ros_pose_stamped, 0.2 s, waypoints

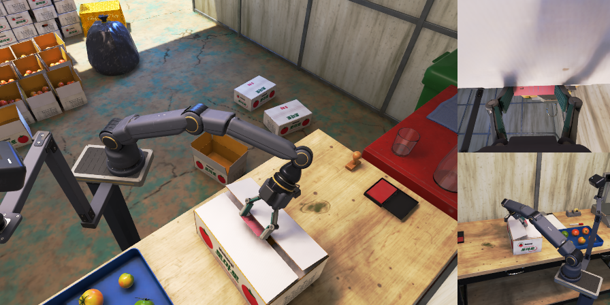R 573 -250 173, -47 -42 -78, 67 -74 0, 76. Camera 563 -714 925, -8 69 -72, 99 11 0
pose: {position: {x: 0.5732, y: -0.2504, z: 0.1733}, orientation: {x: 0.878, y: 0.341, z: -0.313, w: 0.120}}
gripper: {position: 0.0756}

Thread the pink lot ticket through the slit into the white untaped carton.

pose: {position: {x: 0.5732, y: -0.2503, z: 0.1732}, orientation: {x: 0.878, y: 0.341, z: -0.313, w: 0.120}}
gripper: {position: 0.0957}
